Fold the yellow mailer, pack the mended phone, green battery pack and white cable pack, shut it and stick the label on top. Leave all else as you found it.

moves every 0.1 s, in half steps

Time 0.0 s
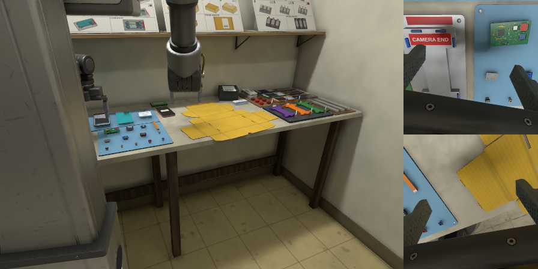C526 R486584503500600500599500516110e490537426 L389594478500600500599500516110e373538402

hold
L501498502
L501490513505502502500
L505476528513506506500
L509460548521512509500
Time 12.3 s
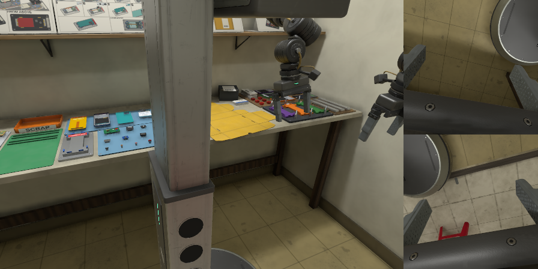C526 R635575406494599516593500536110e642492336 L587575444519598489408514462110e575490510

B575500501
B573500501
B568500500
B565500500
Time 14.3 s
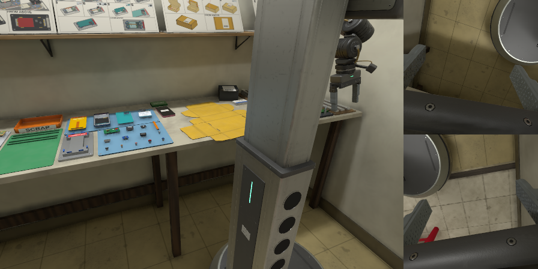C526 R695575440492598515590500544110e711492370 L644576474520598491412513454110e632490539

R499500503 B500500545
B500500551
B500500557
B500500562
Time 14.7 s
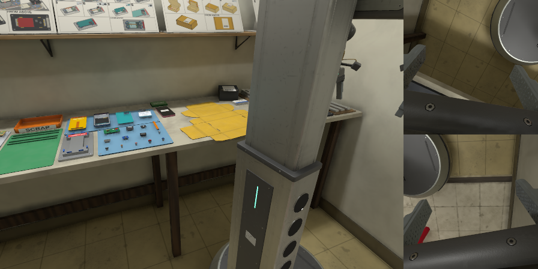C526 R689575457490598514582500557110e715492390 L634575482521598494420514442110e613490545

B500500567
B500500571
R498500501 B500500576
B500500580
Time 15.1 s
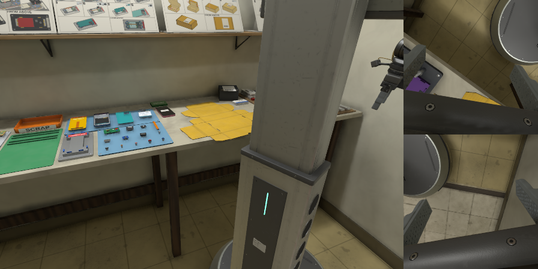C526 R678576479487598512569500573110e717492417 L618575492522598498434514426110e586490549

L498500501 B500500582
B500500585
B500500586
R500498500 B500500589
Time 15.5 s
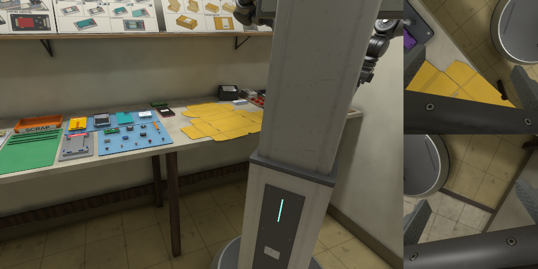C526 R658576500485599508549500587110e712492449 L597575498522598504454514412110e553490546

B500500590
B500500589
B500500590
B500500589
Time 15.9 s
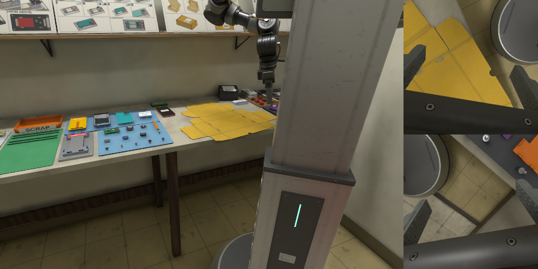C526 R633575517483599504525500597110e698492481 L575575500520598509477514404110e520490534

B500500588
B500500586
B500500583
B500500580
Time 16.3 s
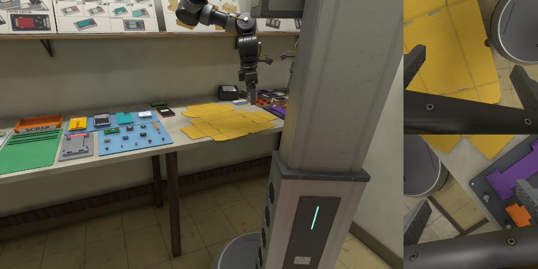C526 R606575527483599500501500600110e677492508 L554575495517598514502514401110e491490515

B500500575
B500500572
B500500568
B500500563
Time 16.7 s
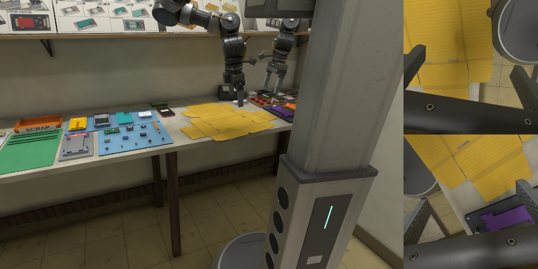C526 R582575529483599496480500598110e655492526 L537575488514598517522514403110e472490494

R502500499 B500500557
B500500552
B500500545
B500500539
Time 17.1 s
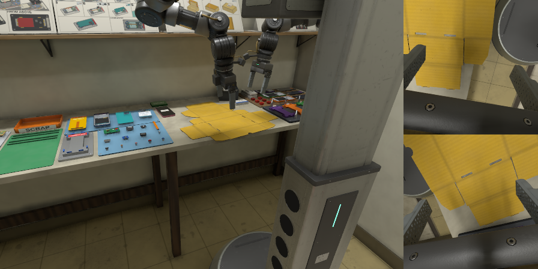C526 R566575528484599494467500594110e637492536 L527575481512598519535514407110e460490477

B500500533
R502500499 L503500501 B500500526
B500500519
B500500512
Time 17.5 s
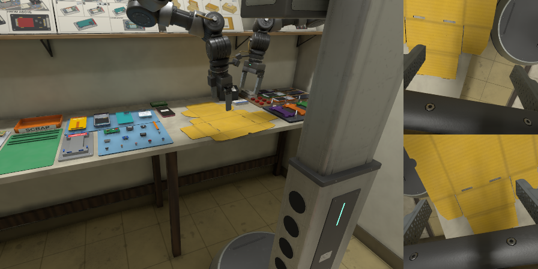C526 R558575527484599493460500592110e627492540 L522575477510598520542514410110e456490467

R503500501
hold
hold
hold
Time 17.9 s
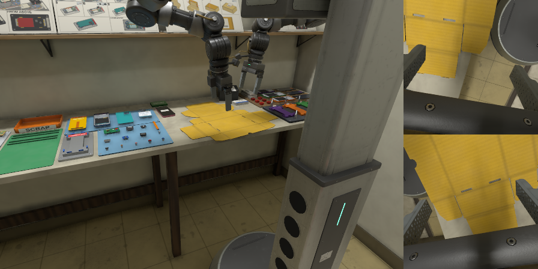C526 R558575527484599493460500592110e626492540 L522575477510598519542514410110e455490466

hold
hold
R500510500e500510500 L500510500e500510500
R500526500e500526500 L500526500e500526500
R502544499e500544500 L500544500e499544498
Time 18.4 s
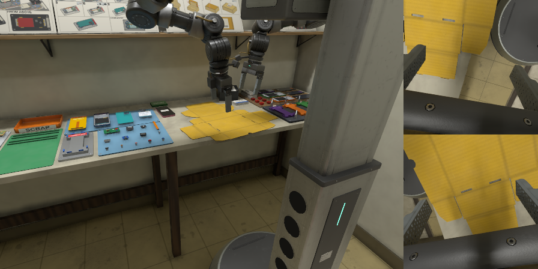C526 R558578527484599493460500592110e626494540 L522578477510598520542514410110e456492466

R500552500e499550498 L500552500e499552496
R500554500e499550498 L500554500e500552496
R498546501e500544500 L500546500e499546498
R500532500e501536502 L500532500e500534506
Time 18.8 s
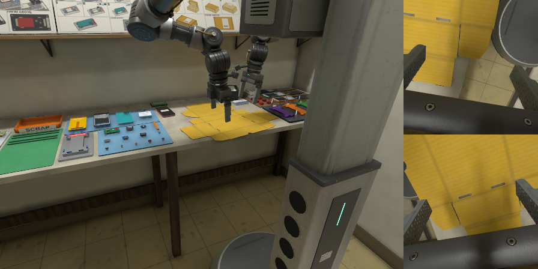C526 R558588527484598493460500592110e626504540 L522588477510598519542513410110e455502465

hold
hold
hold
hold
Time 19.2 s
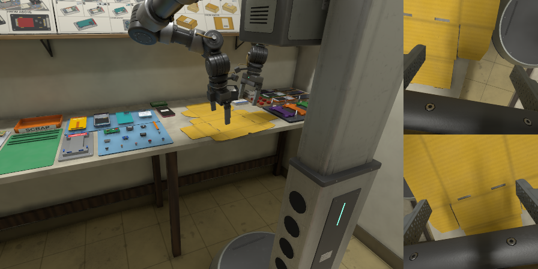C526 R558590527484598493460500592110e626506540 L522590477510598520542514410110e456504466

hold
R473530517498494505493
R446558537494486511487
R431576547491482514500
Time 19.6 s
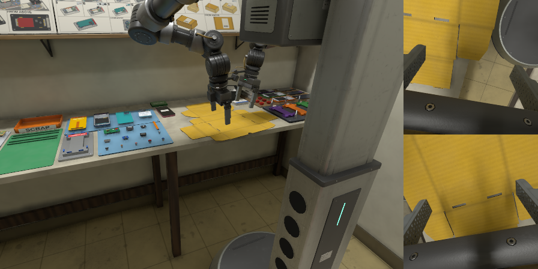C526 R553595530482598490456501590106e623509539 L522590477510598520542514410110e456504466

R429576550491484516484
R431578547494484517500
R435574543495484515500e403518461
R458554530497490510500e421510469
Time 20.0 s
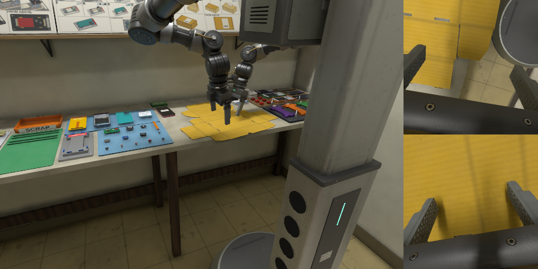C526 R539610539473595481446501584090e607514532 L522590477510598519542514410110e456504466

R481532516500496506500e457506483 L504502499500500500483
R498516505 L519518499502500506500
R503514497 L540538499505500513469
R502516484500506500500 L552552501507500517500
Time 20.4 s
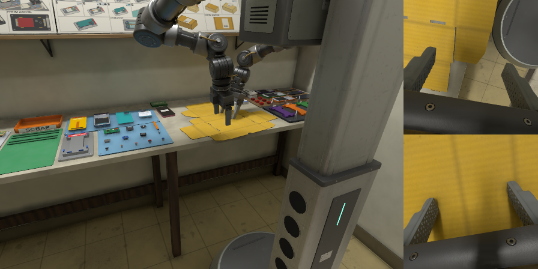C526 R537613541471594481444500583090e602514530 L526593476507598521541516411079e462508469

R500514468499510498500 L553552503507498517479e613538550
R498514451499514498500 L550552501507498517500e619528549
R496514448500514500500 L549550500507500517479e627516548
R496514446500514500500 L547548498507500517500e624524530
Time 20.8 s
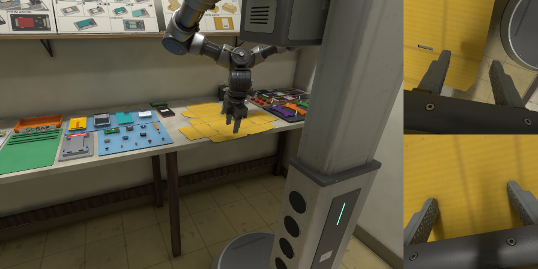C526 R537613535471594483450500586090e607516531 L536604477495597525540525412044e485514479

R497500503500500500500 L492494501499500498500e485498495
hold
hold
hold
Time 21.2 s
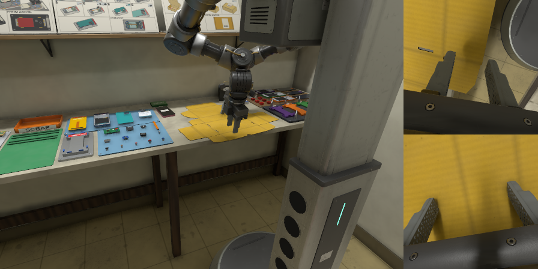C526 R536613536471594483450500586090e607516531 L535603477496597525540525412040e483514478

hold
L506498500
R504504500 L505500502
R500506500 L505504502501500502500
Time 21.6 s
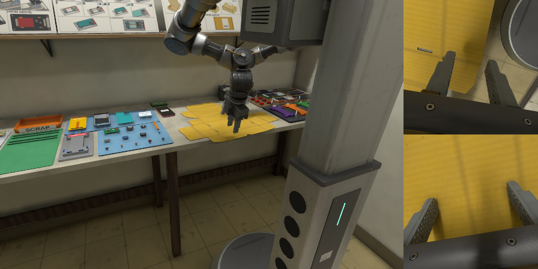C526 R537613536471594483450500586090e607516531 L536603477496597525540525412040e483514478

R499508496500502500500 L506506504
R500508494500504500500 L510506504501498502500
R503508490500506500500 L511504506501498502500
R506508487500506500500 L510506504501500504500e525500509
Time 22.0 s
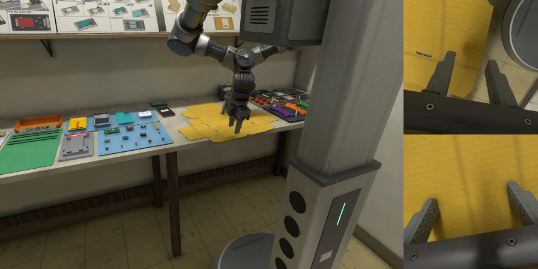C526 R537613535470594484451500587090e608516531 L538604478494596526540526412040e487515479

R506508487500506500500 L508506503501500504500e529496512
R505508485500506500500 L510504503e529490514
R505508485500506500500 L510504504501498502500e527492513
R506508487500506500500 L510504504501498502500e528494510
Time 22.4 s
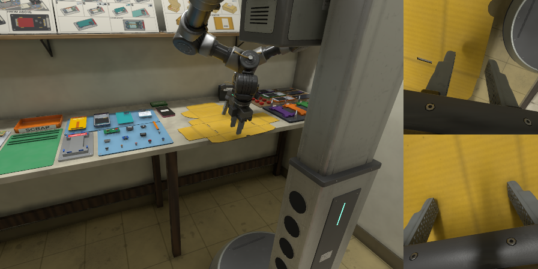C526 R538613533470594485455500589089e610517531 L539605478493596527540527412040e492514481

R506508487 L510506504501500504500
R506508487500506500500 L510506504
R507508484500506500500 L510506503501500502500
R506508487500506500500 L508504503501498502500
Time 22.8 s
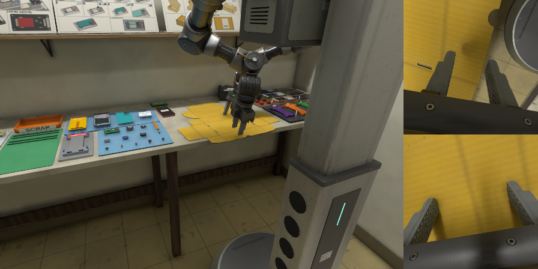C526 R538613532469594486458500591090e613518531 L541606479491596527540529413040e496514482

R506508487500506500500 L510504503501498504500
R506508487500506500500 L509506505
R506508487500506500500 L510506504501500504500
R501512493 L510506504
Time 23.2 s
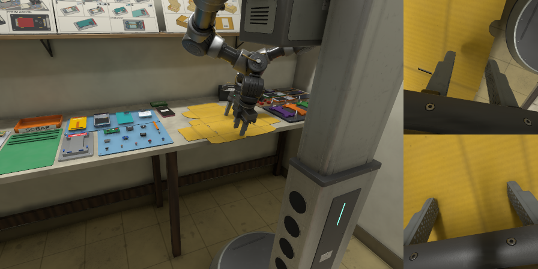C526 R539613530469594487461500592089e615519531 L543607480488595528540530413040e500515482

R499516498 L510504503501500502500
L505504502
hold
hold
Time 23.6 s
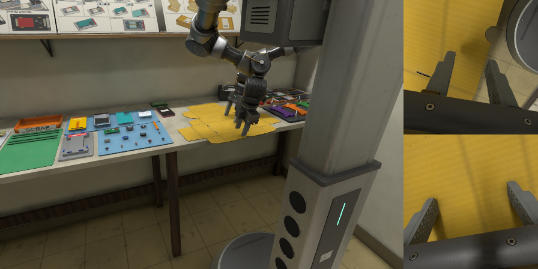C526 R539613530469594487461500592089e615519531 L545608480488595528540531414040e502516482

hold
hold
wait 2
L497500503
L496502506
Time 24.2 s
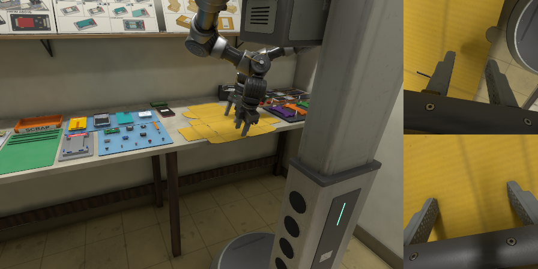C526 R539613530469594487461500592089e615519531 L545608480488595528540531414040e502516482

hold
hold
hold
L501520502498496501500
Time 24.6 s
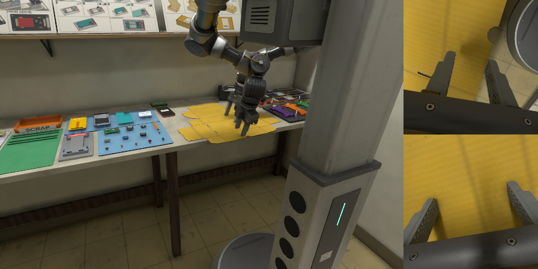C526 R539613530469594487461500592089e615519531 L545608481488595528540531414040e502516482

L503536501499492503500
L504538499
L500524500500498500500
L497510508
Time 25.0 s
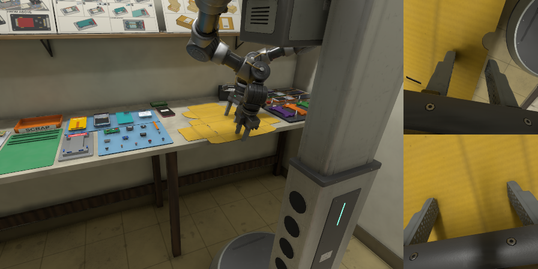C526 R539613530469594487461500592089e615519531 L545615481485595527542531415040e503520480

L493504514
L494500513
L494498511499500498500
L494492511497500499500
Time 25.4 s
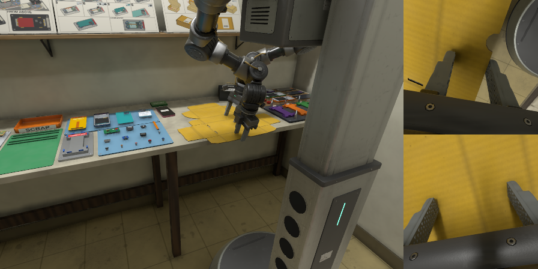C526 R539613530469594487461500592089e615519531 L545614482486595526542530414041e502519480

L494484511495500498500
R499516498 L494472513491500495500e480470514
L492462518486500493500e471458518
L489452526484500491500e461450520
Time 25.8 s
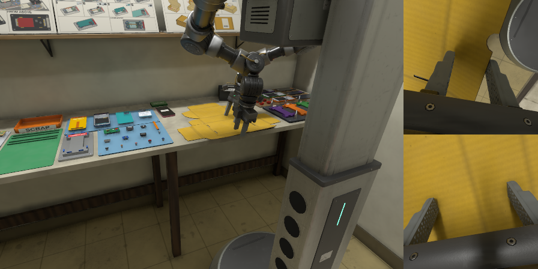C526 R539613530469594487462500592089e615519531 L544609483490598518543521412041e498514483

L484448535483500490500e451446517
L477450546494500485500
L473458556503500481500
L469470562513498478500
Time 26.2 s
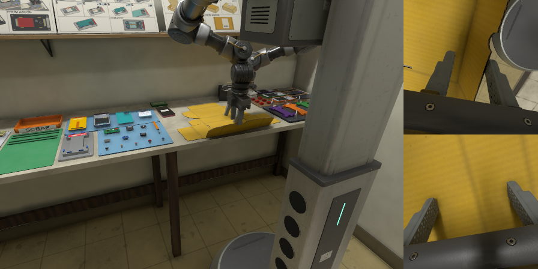C526 R539613530468594487462500592089e615519531 L540600491500599515544513411041e486505484

L465484568514498475500
L464500566513500473500
L464514566514500475500
L467530558512500480500
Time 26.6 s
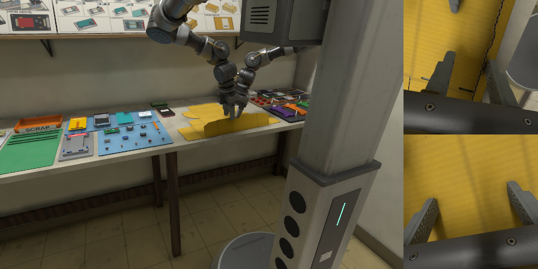C526 R539613530469594487462500592089e615519531 L534600503517596523547512413040e469504476

L471540552510500487500e474520472
L480546540
L485546527
L485544521
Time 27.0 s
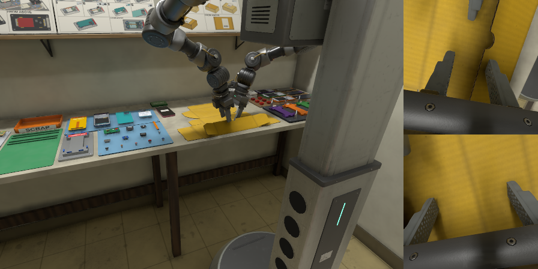C526 R539613530468594488462499592089e615519531 L532605508523594525547512413041e465507472

L484534515
L483502507
L483468494504498505491
L480446465504498509500e475462502
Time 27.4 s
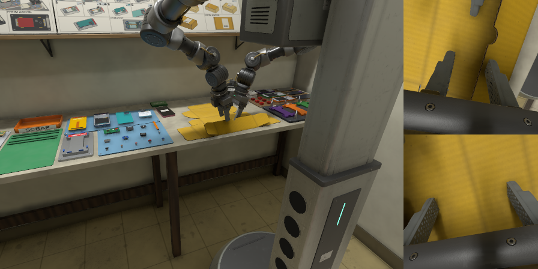C526 R539613530468594487462500593089e615519531 L530602507521595525548512413038e464506472

L474442429502498516483
L469458402500498522500
L470474393498498522492
L470488393497500520500e513498512
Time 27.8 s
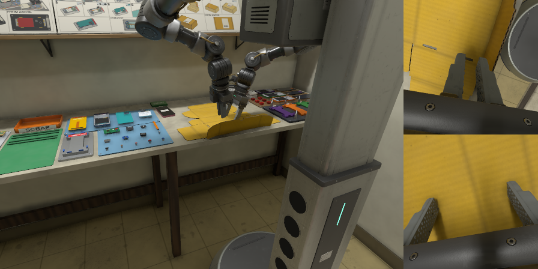C526 R539613530469594487462500593089e615519531 L525594488508596525547518414016e461501472

L472504393497500520493e528510517
L475530405497500520500e542534513
L480560424497498520493e551558503
L485588458497498520500e550574491
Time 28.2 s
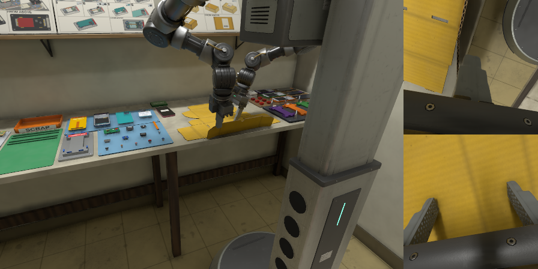C526 R539613530468594487462500593089e615519531 L520601471495597524544523414000e467507474

L487598488497498519500e533582470
L475570512499500513500e497552465
L458528525e465506473
L451502539e456474487
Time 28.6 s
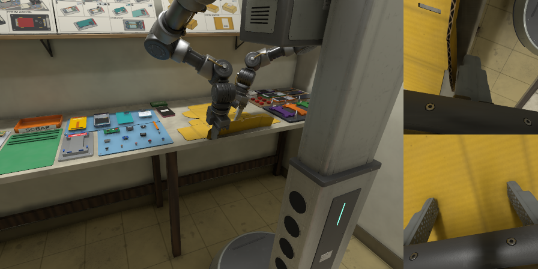C526 R539613530468594487462500593089e615519531 L515612473488596523543526413000e468516468

L458500547499500498500
L473502556496500489500
L485500564493500477500
L501500566492502469500
